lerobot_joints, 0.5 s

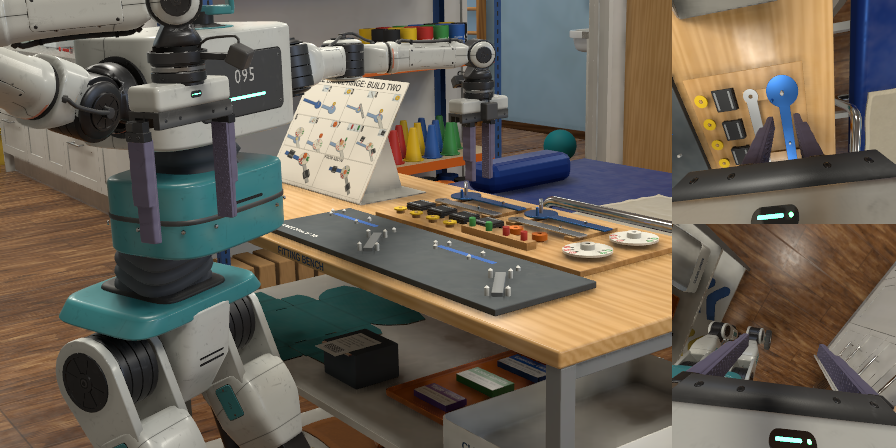R joints -10 111 32 129 -61 93 -133, 303 -319 239, 0 0 -100, 0 -100 0, 128. L joints 99 107 -98 61 88 -89 109, 171 772 80, 0 -1 -100, 41 91 0, 36. Torso joints 335. Base. Camera 1107 -1222 522, -53 81 -24, 84 54 -4
{"right_j1.pos": -9.8, "right_j2.pos": 110.8, "right_j3.pos": 31.8, "right_j4.pos": 129.0, "right_j5.pos": -60.9, "right_j6.pos": 92.5, "right_j7.pos": -132.6, "right_grip.pos": 100, "left_j1.pos": 98.9, "left_j2.pos": 107.3, "left_j3.pos": -98.4, "left_j4.pos": 60.7, "left_j5.pos": 87.9, "left_j6.pos": -89.0, "left_j7.pos": 109.3, "left_grip.pos": 28, "t1.pos": 335.2, "forward.pos": 0.0, "left.pos": 0.0, "turn_left.pos": 0.0}

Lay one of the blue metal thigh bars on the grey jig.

{"right_j1.pos": -9.9, "right_j2.pos": 110.8, "right_j3.pos": 31.9, "right_j4.pos": 129.0, "right_j5.pos": -60.9, "right_j6.pos": 92.5, "right_j7.pos": -132.6, "right_grip.pos": 100, "left_j1.pos": 98.8, "left_j2.pos": 107.1, "left_j3.pos": -99.5, "left_j4.pos": 60.4, "left_j5.pos": 88.4, "left_j6.pos": -87.7, "left_j7.pos": 109.4, "left_grip.pos": 28, "t1.pos": 335.2, "forward.pos": 0.0, "left.pos": 0.0, "turn_left.pos": 0.0}
